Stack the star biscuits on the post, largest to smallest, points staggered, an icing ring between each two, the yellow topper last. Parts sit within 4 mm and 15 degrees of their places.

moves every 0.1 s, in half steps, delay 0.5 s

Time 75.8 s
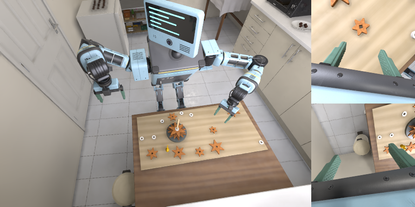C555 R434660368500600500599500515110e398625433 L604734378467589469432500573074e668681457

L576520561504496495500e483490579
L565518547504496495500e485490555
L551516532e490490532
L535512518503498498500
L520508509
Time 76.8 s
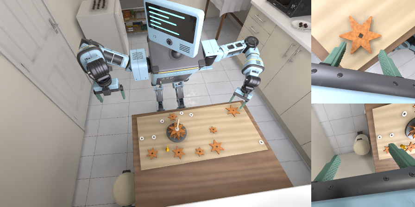C555 R434660368500600500599500515110e398625433 L641742410477594474426500567074e665673498

L497528502
L498526501
L498520501
L500514500
L499506498
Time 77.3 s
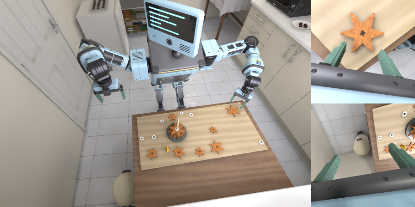C555 R434660368500600500599500515110e398625433 L642744411477594475425500567074e665673498

hold
hold
L500500500500500500474
hold
hold
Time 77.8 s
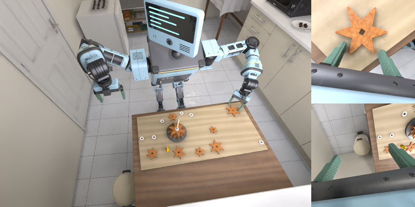C555 R434660368500600500599500515110e398625433 L641750411478594475425500567074e665673496

hold
hold
hold
L497490499500500500493
L493476497500500500504
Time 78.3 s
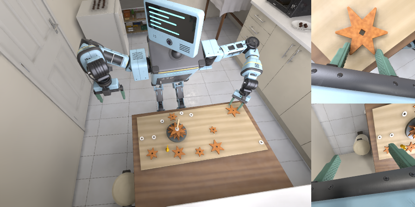C555 R434660368500600500599500515110e398625433 L641750411478594474425500567056e665673496

L483460492500502500500
L470448486500504500500
L451436479500506500500
L436430474501506502500
L429432469501508502500
L425438467500510500500
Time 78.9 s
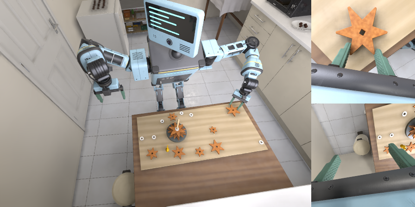C555 R434660368500600500599500515110e398625433 L640748410478594474425500567054e665673497

L422444466500510500500
L417446465500508500500
L417450465500508500500
L416452463500510500500
L414456464499510503500e488492390
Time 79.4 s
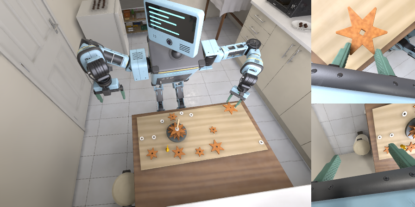C555 R434660368500600500599500515110e398625433 L626730405476594476429500571055e667674489

L414458464499510503500
L413458463500510500500
L413464463500508500500
L409466460498508501500
L409466460500510500500e447476401
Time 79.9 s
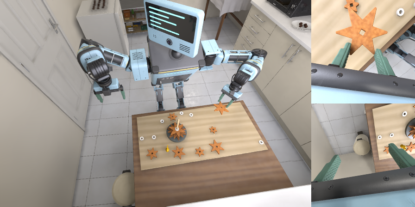C555 R434660368500600500599500515110e398625433 L604716395475594478436501577055e669676463

L410470462500510500500e441472410
L407474461498510501500
L407478461498508501500
L407478461498508501500
L406486460500508500500
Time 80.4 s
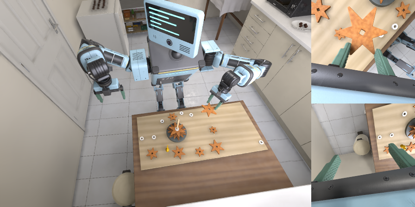C555 R434660368500600500599500515110e398625433 L577704383472594481443500582055e656671426

L410492462500508500500
L420500467498506501500e429490455
L438506473498504501500e448494469
L458506482498504501500e462498481
L474508488
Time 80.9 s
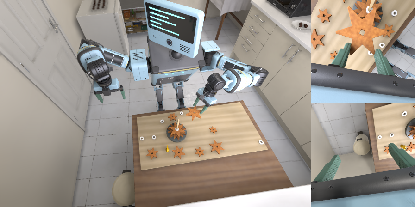C555 R434660368500600500599500515110e398625433 L553698374471594483450500587055e639666408

L490506495
L499506498
L502504499
L500502500
hold
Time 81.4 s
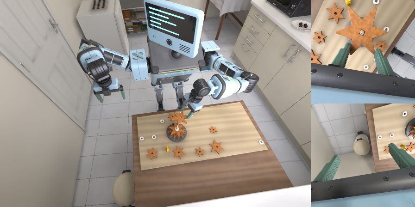C555 R434660368500600500599500515110e398625433 L534698365470594485455500589055e621664397

hold
L499506503
L498510504
L498510501
L498508501
L498508501
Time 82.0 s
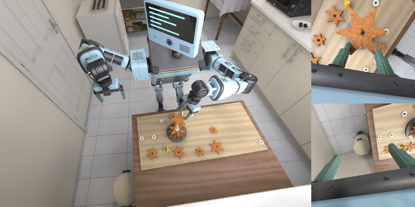C555 R434660368500600500599500515110e398625433 L532699365470594485455500589055e620665396

L500506500
L500504500
L501506502
L501512502
L499522503
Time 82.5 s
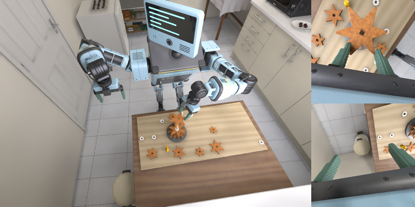C555 R434660368500600500599500515110e398625433 L532701365470594485455500589055e620666396

L498534501
L499550503
L499564503
L499572503
L499578503
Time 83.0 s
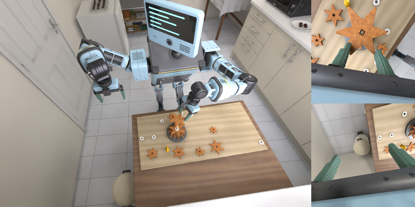C555 R434660368500600500599500515110e398625433 L532703365470594484455501589055e621667396

L499576503
L499564503e501528502
L499546503
L499528503
L499514503
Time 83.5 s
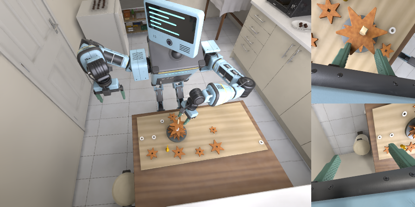C555 R434660368500600500599500515110e398625433 L532717365470594484455501589055e622675396

L499506503
hold
hold
L499500503502502499513
hold
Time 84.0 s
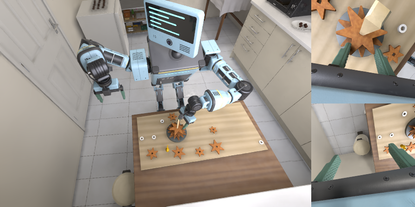C555 R434660368500600500599500515110e398625433 L532732365470594484455501589055e622682396

hold
hold
L502500499
hold
hold
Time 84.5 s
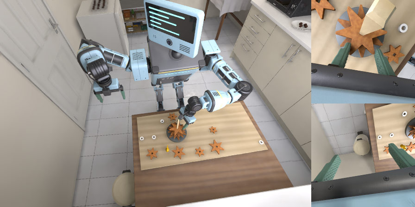C555 R434660368500600500599500515110e398625433 L532733365470594485455500589063e622683396

L500500500
hold
L501500502
L509496504
L521488511
L538480519
L554474523
L577480510498496504500
L597490493497494507500
